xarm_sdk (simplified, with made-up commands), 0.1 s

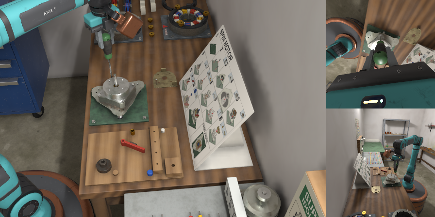R 522 179 1041, 0 0 -100, 98 19 0, 31. Camera 233 -841 1801, 30 62 -73, 89 -46 -1
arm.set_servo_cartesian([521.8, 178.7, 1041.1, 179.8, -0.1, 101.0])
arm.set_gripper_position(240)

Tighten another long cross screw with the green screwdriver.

arm.set_servo_cartesian([520.7, 180.0, 1041.0, 179.9, -0.1, 67.0])
arm.set_gripper_position(167)
